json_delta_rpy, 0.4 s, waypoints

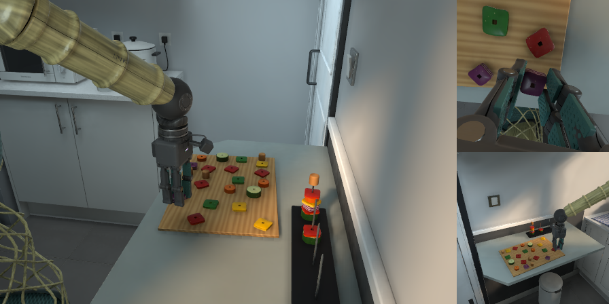R 679 -345 76, 0 0 -100, -53 -85 0, 28. Camera 637 -1072 525, 20 88 -43, 98 -22 1

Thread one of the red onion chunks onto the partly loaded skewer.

{"arm": {"position": {"x": 73.7, "y": -36.9, "z": 50.0}, "rotation": {"roll": 0.2, "pitch": 0.2, "yaw": -0.7}, "grip": 0.23}}
